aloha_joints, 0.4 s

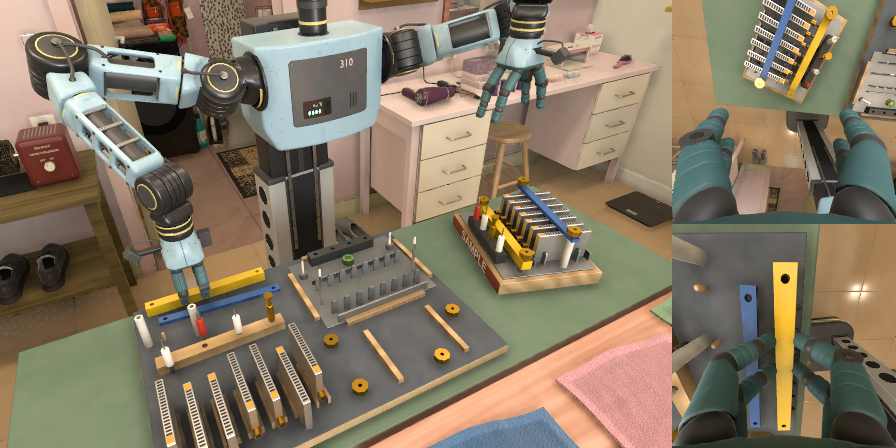R joints 39 114 -65 133 -92 61 29, 280 -417 42, 0 0 -100, -100 10 0, 14, tips 19 -14 131, 19 16 131, -19 16 131, -19 -15 131. L joints 115 60 -87 110 -69 109 -36, 407 245 292, 0 0 -100, 0 -100 0, 112, tips 19 66 131, 19 -66 131, -19 -66 131, -19 66 131. Torso joints 728. Base. Camera 964 -510 607, -71 43 -56, 53 85 -3
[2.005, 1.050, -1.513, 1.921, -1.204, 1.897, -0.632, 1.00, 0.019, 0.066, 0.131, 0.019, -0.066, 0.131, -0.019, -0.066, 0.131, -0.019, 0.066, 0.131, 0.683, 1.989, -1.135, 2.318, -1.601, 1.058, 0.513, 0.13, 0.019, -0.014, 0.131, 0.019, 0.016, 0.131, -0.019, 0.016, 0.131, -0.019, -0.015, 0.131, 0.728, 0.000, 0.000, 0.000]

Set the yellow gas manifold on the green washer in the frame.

[2.006, 1.051, -1.513, 1.922, -1.204, 1.897, -0.632, 1.00, 0.019, 0.066, 0.131, 0.019, -0.066, 0.131, -0.019, -0.066, 0.131, -0.019, 0.066, 0.131, 0.697, 2.007, -1.118, 2.328, -1.574, 1.077, 0.502, 0.00, 0.019, 0.000, 0.124, 0.019, -0.007, 0.120, -0.019, -0.006, 0.121, -0.019, 0.007, 0.120, 0.728, 0.000, 0.000, 0.000]
